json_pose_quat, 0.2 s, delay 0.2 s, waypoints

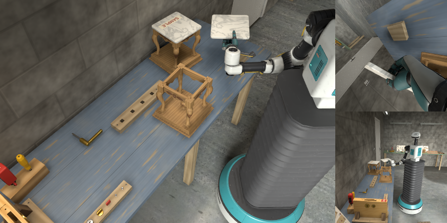R 254 -527 259, -12 -93 34, -7 -33 -94, 16, tips 15 35 124, 20 65 126, 4 66 125, -12 66 121, -28 61 109. Base. Camera 633 791 1268, -1 -62 -79, -100 2 0
{"arm": {"position": [0.254, -0.527, 0.259], "rotation": [0.062, -0.030, -0.575, 0.815], "gripper": 0.016, "thumb": [0.015, 0.035, 0.124], "index": [0.020, 0.065, 0.126], "middle": [0.004, 0.066, 0.125], "ring": [-0.012, 0.066, 0.121], "little": [-0.028, 0.061, 0.109]}, "base": [0.000, 0.000, 0.000]}

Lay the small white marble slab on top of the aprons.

{"arm": {"position": [0.273, -0.536, 0.298], "rotation": [0.007, 0.005, -0.565, 0.825], "gripper": 0.001, "thumb": [0.018, 0.063, 0.111], "index": [0.020, 0.045, 0.119], "middle": [0.004, 0.055, 0.121], "ring": [-0.012, 0.063, 0.120], "little": [-0.027, 0.061, 0.109]}}
